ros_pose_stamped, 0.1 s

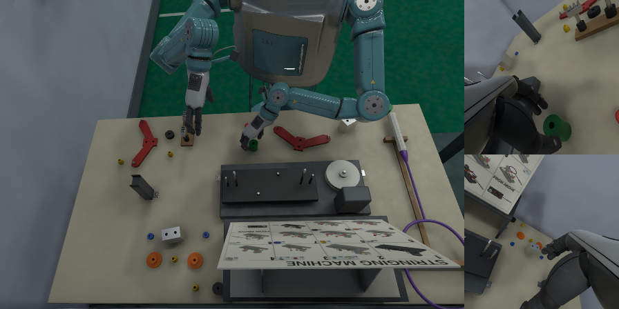R 556 -110 318, 0 0 -100, 100 0 0, 96, tips 15 -12 123, 21 106 124, 4 106 125. L 449 -2 52, 0 0 -100, -87 50 0, 47, tips 15 -17 124, 24 -79 126, 7 -79 125. Base. Camera 961 187 972, -41 -24 -88, -34 93 -9
right_pose: {position: {x: 0.5562, y: -0.1101, z: 0.3179}, orientation: {x: -0.707, y: -0.707, z: 0.000, w: 0.000}}
right_gripper: {position: 0.0960}
right_thumb: {thumb_x: 0.0150, thumb_y: -0.0120, thumb_z: 0.1231}
right_index: {index_x: 0.0212, index_y: 0.1056, index_z: 0.1243}
right_middle: {middle_x: 0.0040, middle_y: 0.1063, middle_z: 0.1253}
left_pose: {position: {x: 0.4491, y: -0.0020, z: 0.0524}, orientation: {x: -0.502, y: 0.865, z: -0.001, w: 0.002}}
left_gripper: {position: 0.0468}
left_thumb: {thumb_x: 0.0151, thumb_y: -0.0169, thumb_z: 0.1245}
left_index: {index_x: 0.0236, index_y: -0.0788, index_z: 0.1255}
left_middle: {middle_x: 0.0066, middle_y: -0.0787, middle_z: 0.1254}
base: {forward: 0.0000, left: 0.0000, turn_left: 0.000}

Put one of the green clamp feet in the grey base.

right_pose: {position: {x: 0.5563, y: -0.1102, z: 0.3180}, orientation: {x: -0.707, y: -0.707, z: 0.000, w: 0.000}}
left_pose: {position: {x: 0.4490, y: -0.0020, z: 0.0294}, orientation: {x: -0.502, y: 0.865, z: 0.001, w: -0.001}}
left_gripper: {position: 0.0411}
left_thumb: {thumb_x: 0.0151, thumb_y: -0.0229, thumb_z: 0.1235}
left_index: {index_x: 0.0236, index_y: -0.0758, index_z: 0.1245}
left_middle: {middle_x: 0.0066, middle_y: -0.0757, middle_z: 0.1244}
